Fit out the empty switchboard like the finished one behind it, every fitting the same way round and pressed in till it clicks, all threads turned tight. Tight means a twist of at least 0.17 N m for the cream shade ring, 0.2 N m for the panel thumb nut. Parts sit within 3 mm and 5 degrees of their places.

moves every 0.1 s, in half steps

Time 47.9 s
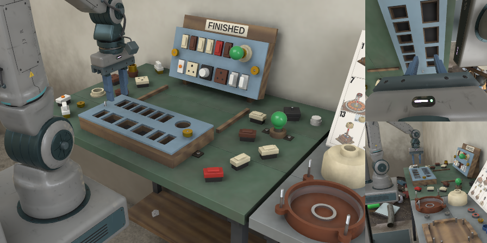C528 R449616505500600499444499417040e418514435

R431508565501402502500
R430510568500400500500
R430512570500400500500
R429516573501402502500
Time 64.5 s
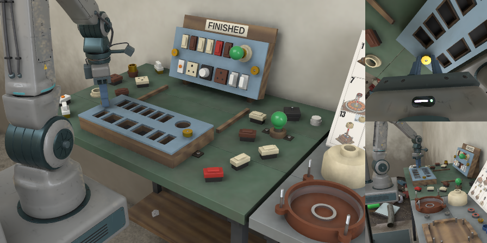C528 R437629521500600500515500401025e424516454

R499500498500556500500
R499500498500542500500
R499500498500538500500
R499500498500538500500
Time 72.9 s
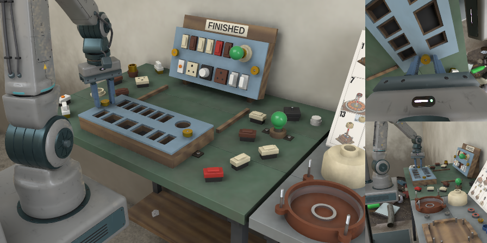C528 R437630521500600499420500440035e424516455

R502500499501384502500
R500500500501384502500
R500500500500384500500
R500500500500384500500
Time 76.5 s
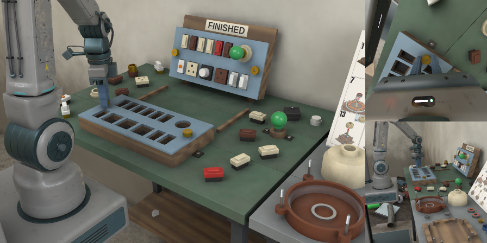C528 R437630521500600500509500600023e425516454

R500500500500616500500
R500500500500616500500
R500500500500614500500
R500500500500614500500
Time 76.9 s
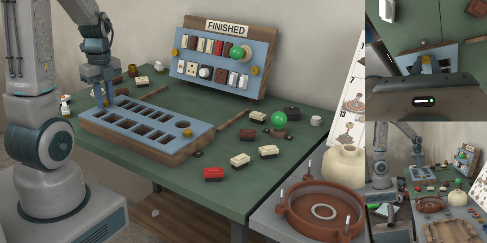C528 R437630521500600500580500560023e425516454

R500500500500616500500
R500500500500616500500
R500500500500616500500
R500500500500616500500
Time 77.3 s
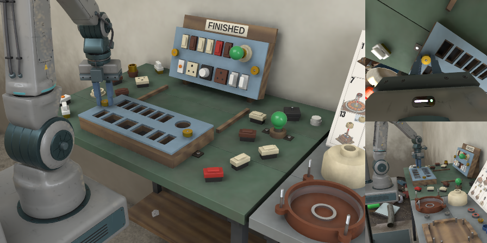C528 R437630521500600500600500491023e425516454

R500500500500616500500
R500500500500616500500
R500500500500616500500
R500500500500614500500
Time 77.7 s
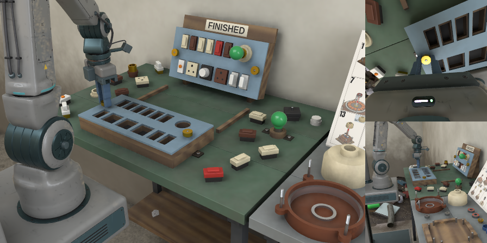C528 R437630521500600500551500414023e424516454

R500500500500614500500
R500500500500616500500
R500500500500616500500
R499500498500616500500
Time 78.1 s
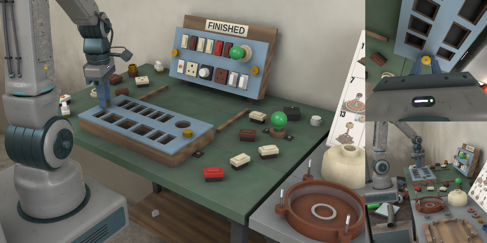C528 R437630521500600500480500402023e424516454

R499500498500616500500
R499500498500616500500
R499500498500610500500
R499500498500584500500
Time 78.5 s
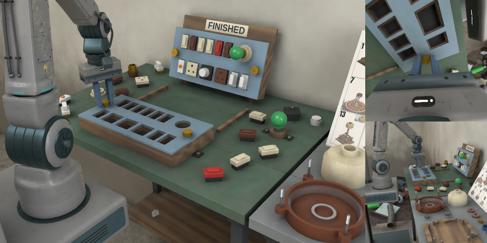C528 R437630521500600500411500454023e424516454

R500500500500476500500
hold
hold
hold
hold
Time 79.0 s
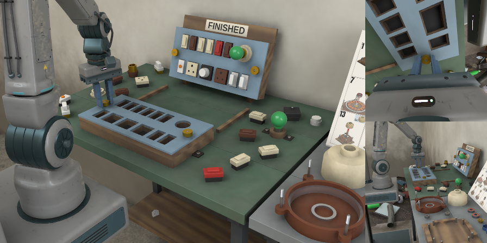C528 R437630521500600500420500440023e424516454

R500500500500510500500
R500500500500522500500
R500500500500520500500
hold
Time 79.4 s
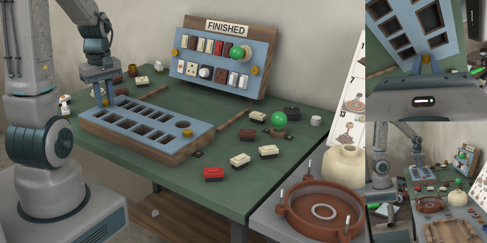C528 R437630521500600500416500446023e424516455

R500500500500506500500
hold
hold
R500500500500504500536
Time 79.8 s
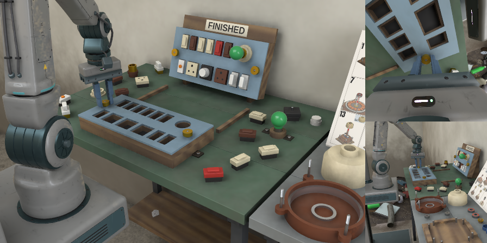C528 R437630521500600500415500447023e424516455

hold
hold
R500500500500500500500
R502496499
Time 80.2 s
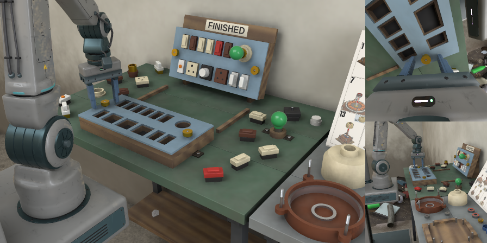C528 R437630521500600500414500448059e424516455

R507480496500496500500
R518466492500494500500
R551462476
R584470461500498500500
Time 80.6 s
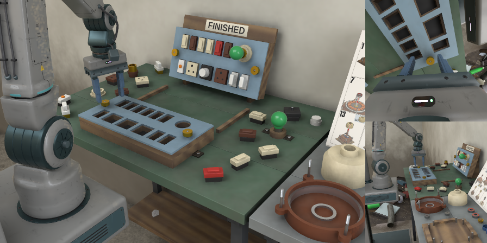C528 R445623518500600500416500446059e423515450

R605478447500498500500
R613486440
R615492434500498500500
R614496430500498500500
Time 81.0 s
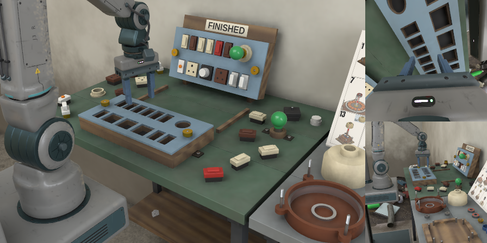C528 R468621505499600500417500445059e424515446

R612498426
R610500426499498498500
R608504422499496498500
R606506419
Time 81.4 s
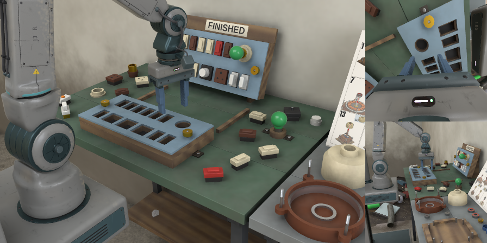C528 R491621489499600500418500443059e429515447

R604508415498498501500
R604510415500498500500
R600514413499496498500
R596518410
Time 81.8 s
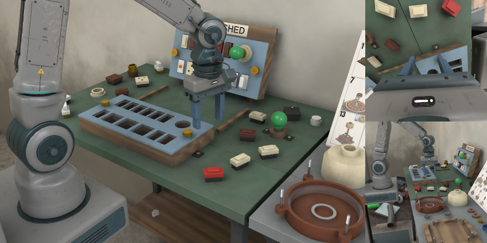C528 R510623474499600500419499442059e440517451

R586520416
R575522425500498500500
R556524440
R539524455
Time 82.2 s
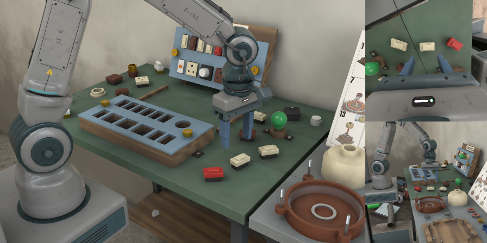C528 R527628457499600500420499441059e453522453

R522520474
R509514488
R502510496
hold
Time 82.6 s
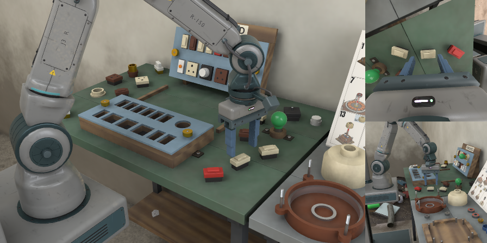C528 R529631454499600500420499441059e457523454

hold
hold
R498504497
R495508496500502500500
R494512494
